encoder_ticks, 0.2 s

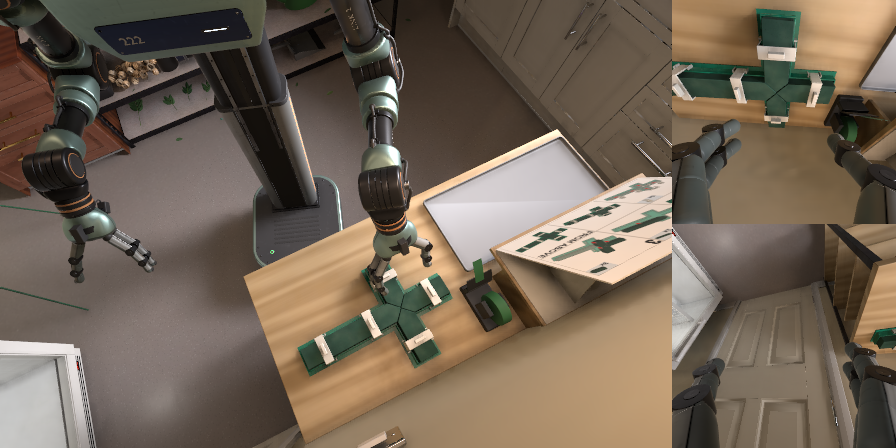R joints -27 17 133 8 -69 -86, 408 -273 246, 60 1 -80, -12 99 -8, 126, tips 0 -75 146, 12 74 147, -12 74 147. L joints -9 17 113 4 -78 -61, 472 347 201, 45 18 -87, -38 93 0, 95, tips 0 56 145, 12 -55 147, -12 -55 147. Torso joints 917. Base. Camera 634 241 943, -37 -4 -93, 9 99 -7
1746,2242,3566,2144,1263,1071,126,0,-75,146,12,74,147,-12,74,147,1950,2245,3339,2088,1156,1354,95,0,56,145,12,-55,147,-12,-55,147,917,0,0,2048

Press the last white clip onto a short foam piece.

done
